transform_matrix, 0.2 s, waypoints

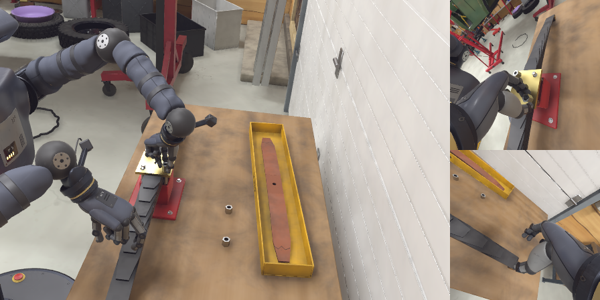R 492 -288 200, 0 0 -100, 100 0 0, 61, tips 15 9 125, 24 85 126, 6 85 126, -10 40 66, -22 39 60. L 519 76 148, 0 -1 -100, 63 -78 1, 18, tips 15 -30 124, 24 -63 126, 6 -64 125, -10 -41 66, -21 -39 60. Base. Camera 731 -982 892, -4 85 -53, 99 10 8
right matrix: 0.001 1.000 -0.001 0.492 1.000 -0.001 -0.001 -0.288 -0.001 -0.001 -1.000 0.200; gripper: 0.061; thumb: 0.015 0.009 0.125; index: 0.024 0.085 0.126; middle: 0.006 0.085 0.126; ring: -0.010 0.040 0.066; little: -0.022 0.039 0.060
left matrix: 0.780 0.625 0.003 0.519 0.625 -0.780 -0.005 0.076 -0.001 0.006 -1.000 0.148; gripper: 0.018; thumb: 0.015 -0.030 0.124; index: 0.024 -0.063 0.126; middle: 0.006 -0.064 0.125; ring: -0.010 -0.041 0.066; little: -0.021 -0.039 0.060
base: 0.000 0.000 0.000

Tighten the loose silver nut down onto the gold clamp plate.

right matrix: 0.001 1.000 -0.001 0.493 1.000 -0.001 -0.002 -0.287 -0.002 -0.001 -1.000 0.200; little: -0.021 0.039 0.059
left matrix: 0.812 0.584 0.002 0.519 0.584 -0.812 -0.007 0.076 -0.003 0.006 -1.000 0.148; gripper: 0.011; thumb: 0.015 -0.032 0.124; index: 0.024 -0.057 0.126; middle: 0.006 -0.059 0.125
